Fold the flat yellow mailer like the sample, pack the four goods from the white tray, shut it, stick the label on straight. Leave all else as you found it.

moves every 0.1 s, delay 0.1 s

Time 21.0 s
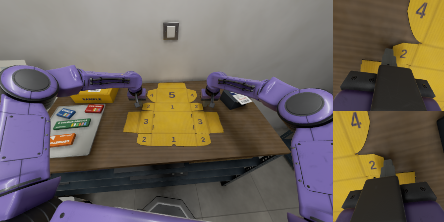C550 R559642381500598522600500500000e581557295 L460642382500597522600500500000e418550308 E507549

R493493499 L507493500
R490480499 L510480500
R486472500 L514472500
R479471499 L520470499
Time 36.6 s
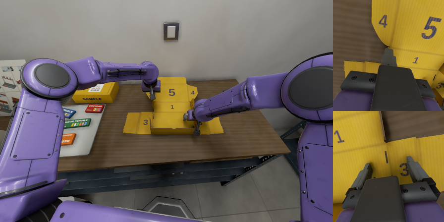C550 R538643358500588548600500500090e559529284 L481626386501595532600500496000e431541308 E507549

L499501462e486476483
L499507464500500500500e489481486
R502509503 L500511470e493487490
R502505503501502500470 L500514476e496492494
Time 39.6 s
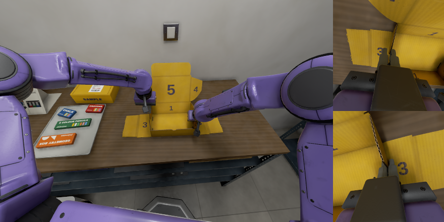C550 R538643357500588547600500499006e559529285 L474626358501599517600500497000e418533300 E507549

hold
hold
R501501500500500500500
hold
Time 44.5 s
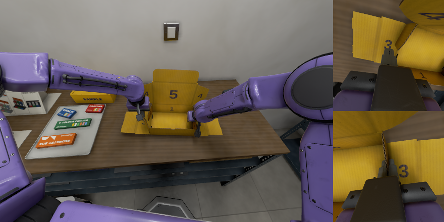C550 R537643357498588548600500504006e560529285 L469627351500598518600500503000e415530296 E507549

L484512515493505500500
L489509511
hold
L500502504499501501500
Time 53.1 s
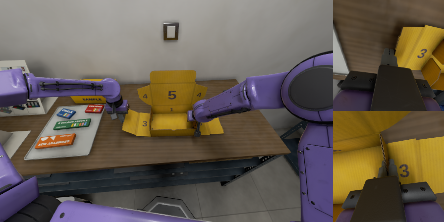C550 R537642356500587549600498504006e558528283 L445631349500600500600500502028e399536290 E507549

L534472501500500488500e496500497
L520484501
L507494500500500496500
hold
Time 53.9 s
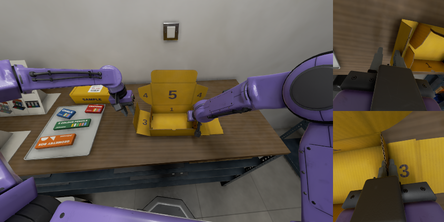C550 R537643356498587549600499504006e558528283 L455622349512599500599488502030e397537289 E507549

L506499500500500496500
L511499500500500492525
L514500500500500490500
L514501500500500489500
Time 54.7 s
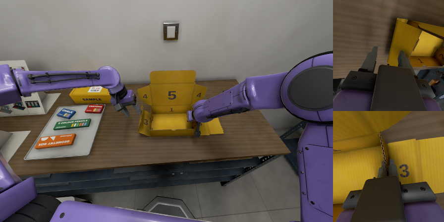C550 R537643356500588548600498504007e558528283 L459622349524597500597476502055e394540289 E507549

hold
hold
R500499500500500501490 L514505501501500492500
L526510501501500485517
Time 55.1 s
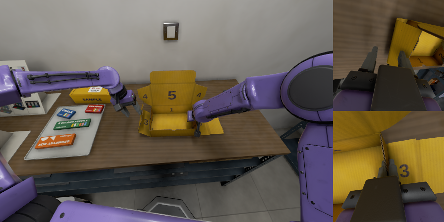C550 R537643356500587548600498504006e558528283 L460622349526597500596474502055e394540289 E507549

R499501500 L533516501501500478500
R499503500 L531519501501500476506
R499506500 L528517500501500476500
R500508499 L527512500501500479489
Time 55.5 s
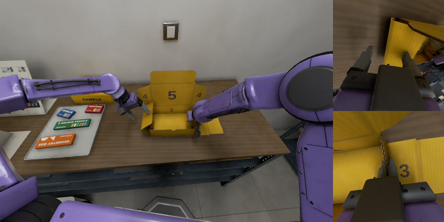C550 R537643356499587549600499504006e557528283 L470627349548588501588452502077e390549291 E507549

R500507499 L529505501500500486500e498521508
L530500501500500494493e509506511
L532498502500500503500
L532498502500500508500
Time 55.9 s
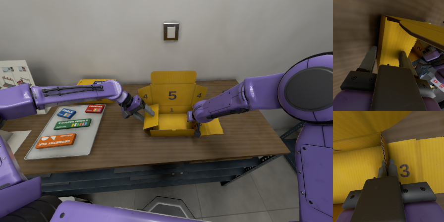C550 R537643357499587549600499504006e558528284 L479628349558582501582442502060e392553294 E507549

L524498502500500509500
hold
hold
L501501501
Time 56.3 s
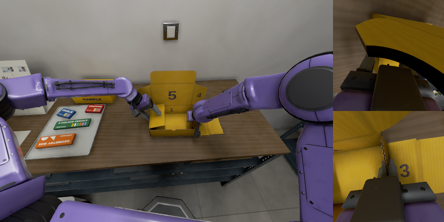C550 R537643357499587549600499504006e557528284 L485627350551586501586449502060e399547298 E507549

L501501501
hold
L501503501501499502497
L502507500505497508500
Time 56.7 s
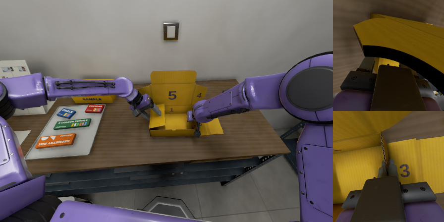C550 R537643356499587549600499504006e558528284 L485627350551586501586449502057e399547298 E507549

L502510499509495513500
L502514500512494516500
L501517501514493518497
L500518502515494518500e556457497
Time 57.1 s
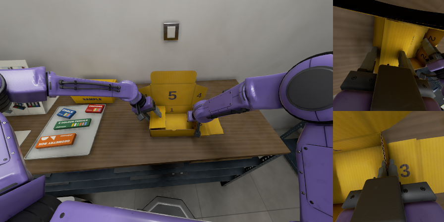C550 R537643357499587548600499504006e558529284 L485630350537592514593462502054e408537298 E507549

L500518503515495519495
L498516503515496519500
L497516503515497518492
L495514503515497518500
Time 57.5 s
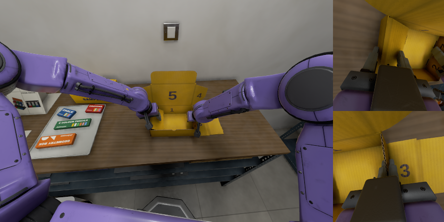C550 R537643357499587549600499504006e558529284 L484635350517594531598482502042e430524295 E507549

L496512503513498515500e580482479
Le544493489
Le505501501
L497502502502500502500e479507511
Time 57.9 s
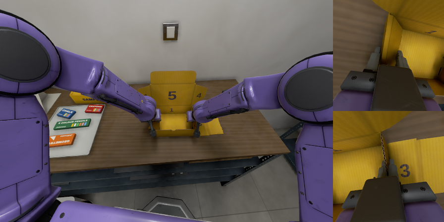C550 R536643357499587549600499504006e557528284 L482637350504591542600494502042e447520290 E507549

L498503503502500503492e480508512
L497506503506500508500e507505505
L496509504509500512497e531503498
L494510503508500514500e539503496
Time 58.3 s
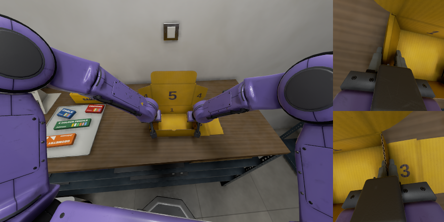C550 R537643356499587549600499504006e557528284 L482638350499589546600500502032e447521292 E507549

L494509502504500513496
L494506501501500507500
L493506501500500504490
L493505501500499501490
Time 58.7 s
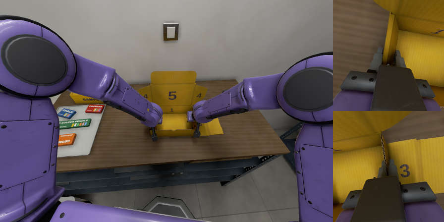C550 R537644357499587549600499504006e557529284 L481639351494586550600506501026e451521291 E507549

L493506501500499501490
L494506501499499502490
L494507502500499502490
L495508502499499504491
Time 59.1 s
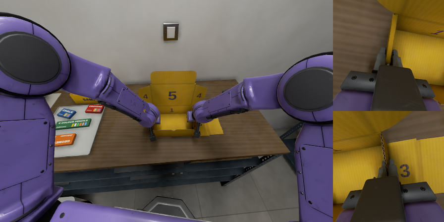C550 R537643357499587549600499504006e557529284 L480639351497586550600503501017e450521291 E507549

L496511502
L497514502499499503500
L497518502499499502497
L497521502499499501500
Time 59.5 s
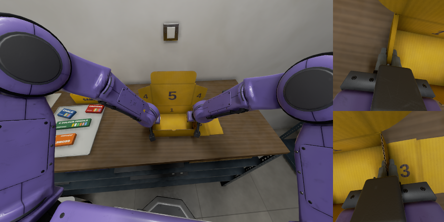C550 R537644357499587549600499504006e557529285 L479639351497586550600503502015e450521292 E507549

L497522502499499501500
hold
hold
L497512502500499502500
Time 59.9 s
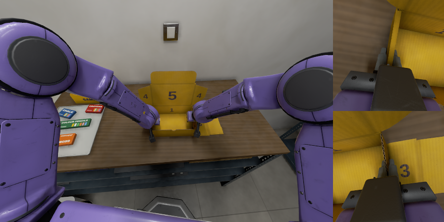C550 R537643357499587549600499504006e557529284 L479642351497587550600502502014e451523293 E507549

hold
hold
hold
hold
R500503503500499500510 L498505502500499502506
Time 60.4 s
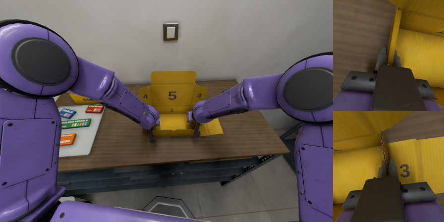C550 R537644357499587549600499504006e556529284 L479643351497587550600502502014e451523293 E507549

R500499503501499501514e502499498 L499501502
R500497503e504498498 L499500502
R500492502500500501497e510496497
R501475495497501500500e533490491
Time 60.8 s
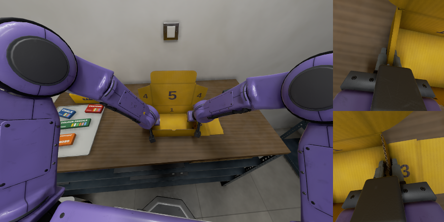C550 R537642356498587549600500504017e558528282 L479642350497587550600502502014e451522291 E507549

R503455486493502500495e555485483
R511442481488502500500
R521441483484502500496
R537456494482503500500 L500500500500500501500
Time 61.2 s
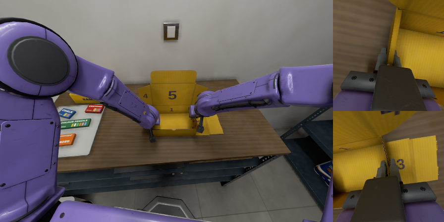C550 R539628352500591541600500502006e576524277 L479642350497587550600503502014e451522291 E507549

R552474506480504500494 L500501501
R563493513480505500500e543529505 L500501506500501501500
R569507514480505501500 L500501512500503501500
R566524508482503501500 L500501517500503501500
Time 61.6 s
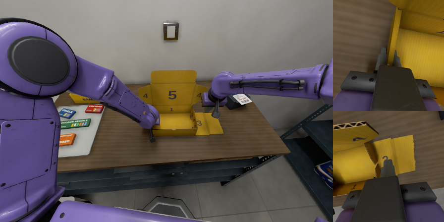C550 R556621355501598521600500497000e591530276 L479642351497587550600502501014e451522292 E507549

R562537501484502500500 L500501519500504501500
R557547495486501500500 L500501520500504501500
R553549492487500500500 L500501519500504501500
R539537493491500500500 L500505514
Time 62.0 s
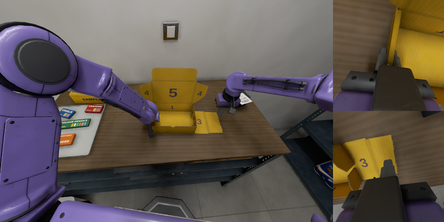C550 R575634354500600505600500495000e598541280 L480642357500587550600502496014e449524294 E507549

L500508508
R508508498 L500508502
L499508500
hold
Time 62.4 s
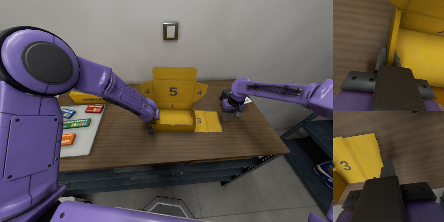C550 R580639353500600501600500496000e599544282 L480642360501587549600502495014e448526296 E507549

hold
hold
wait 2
R500501502499500500500
R500501503
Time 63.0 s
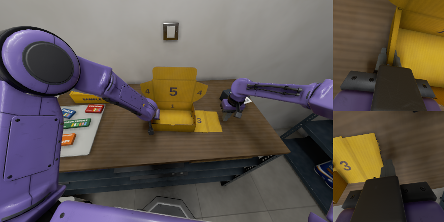C550 R580639353500600501600500496000e599544282 L480642360501587550600502495014e449525296 E507549

hold
R499501503
hold
hold
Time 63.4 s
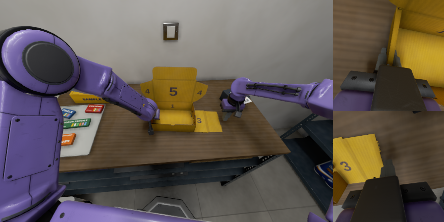C550 R580639354500600500600500496000e598545282 L480642359501587550600502495014e448525296 E507549

hold
R499510502e502507503
R498518503
R497522503
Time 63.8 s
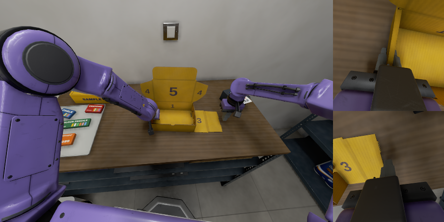C550 R580641354500600500600500496000e599546283 L480642360501587550600502495014e449526296 E507549

R495519503
R493512502
R491506502
R492503502
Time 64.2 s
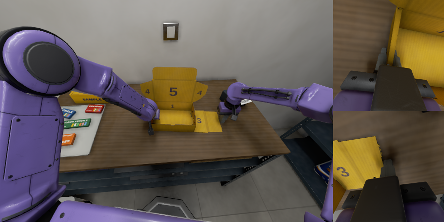C550 R578646354500600500600500496000e598549285 L480642359501587549600502495014e449526296 E507549

R494501502
R496499502
R495496502
R495493501
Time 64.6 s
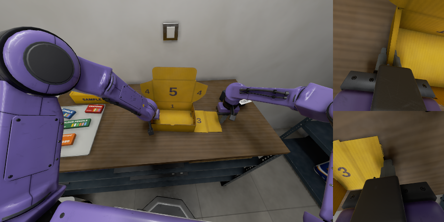C550 R577646354501600500600499496000e596548285 L479643359501587549600502495014e448526296 E507549

R495489501
R494485501
R493481501
R491477502
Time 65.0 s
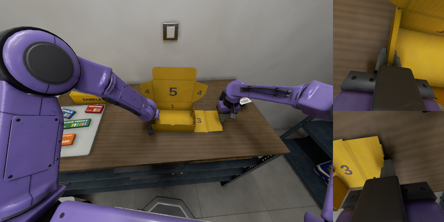C550 R577641354501600500600499495000e596546284 L479643359501587549600502495014e448526296 E507549

R489474502
R483468502e497486494
R476461502e494483493
R466456502e488480495
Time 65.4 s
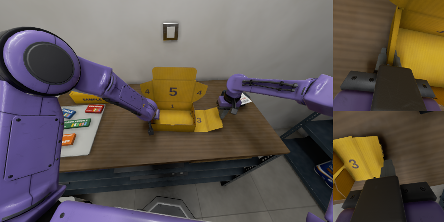C550 R573632355500600500600500496000e595542282 L479643359501587549600502495014e448526296 E507549

R462457502e484480496
R477473502
R500493501
R521510500
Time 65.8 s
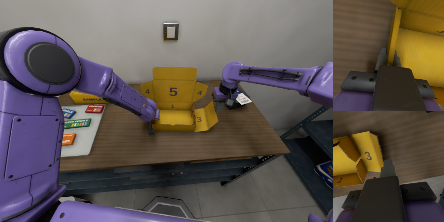C550 R566622355500600500600500496000e592537282 L480643359501587549600502495014e449526296 E507549

R531520500
R534532500
R534542500
R525537500e513519503
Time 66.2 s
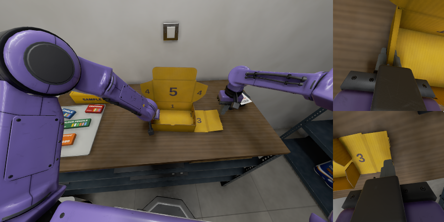C550 R576630354500600500600500496000e597541281 L480643359501587549600502495014e449526296 E507549

R515524501
hold
R501503501
hold
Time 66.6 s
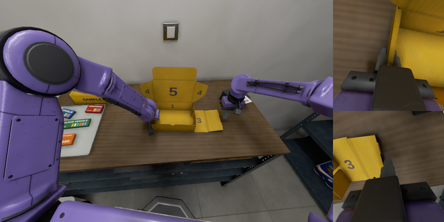C550 R579636354500600500600500496000e599544282 L480643359501587549600502495014e449526296 E507549

hold
hold
R500518501 L499507501501500502508
R498532501
R494533501
